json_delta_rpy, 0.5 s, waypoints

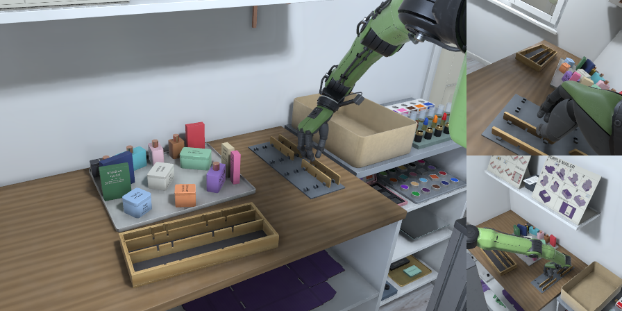R -38 -595 73, -2 17 -98, 99 11 0, 11, tips 15 34 124, 24 60 126, 6 60 125, -10 40 66. Base. Camera 605 319 662, -34 -81 -48, -93 38 2

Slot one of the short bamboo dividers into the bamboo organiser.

{"arm": {"position": {"x": -0.4, "y": -0.7, "z": -42.7}, "rotation": {"roll": -0.2, "pitch": 0.0, "yaw": 0.4}, "grip": 0.12, "thumb": {"thumb_x": 0.1, "thumb_y": -0.1, "thumb_z": 0.0}, "index": {"index_x": 0.0, "index_y": -0.1, "index_z": 0.0}, "middle": {"middle_x": -0.5, "middle_y": -0.3, "middle_z": 0.0}, "ring": {"ring_x": 0.0, "ring_y": 0.0, "ring_z": -0.1}}, "base": {"forward": 0.3, "left": 0.0, "turn_left": 0.0}}
